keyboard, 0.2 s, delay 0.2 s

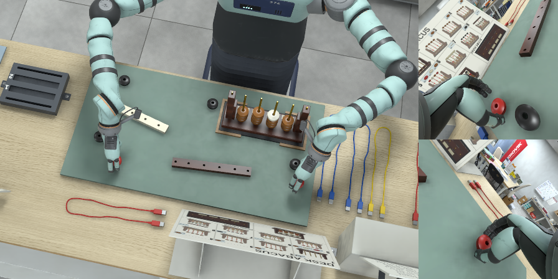R -223 1707 678, 0 100 0, -5 0 -100, 32, tips 13 17 105, 18 61 105, 3 61 105. L 313 1686 617, 0 100 0, 54 0 84, 49, tips 13 -8 105, 18 -70 106, 4 -70 106. Base. Camera 2583, 3 92 40, 100 -3 0

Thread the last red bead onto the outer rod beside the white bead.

R> r4 s1 x7 thumb 0 3 -1 index 0 1 0 middle 0 2 0
